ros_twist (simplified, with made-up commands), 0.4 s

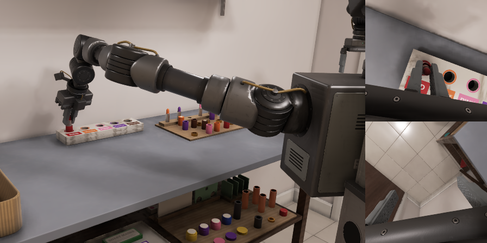R 570 -314 263, 0 0 -100, 0 100 0, 110. L 537 778 71, 33 26 -91, 62 -79 0, 15. Base. Camera -761 623 460, 94 -18 -29, -17 -98 5

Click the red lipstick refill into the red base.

right_twist: {linear: {x: 0.000, y: 0.001, z: 0.000}, angular: {x: 0.00, y: 0.00, z: 0.00}}
right_gripper: {position: 0.110}
left_twist: {linear: {x: -0.001, y: 0.001, z: 0.034}, angular: {x: 0.00, y: 0.00, z: 0.00}}
left_gripper: {position: 0.000}
cmd_vel: {linear: {x: 0.000, y: 0.000}, angular: {z: -0.002}}
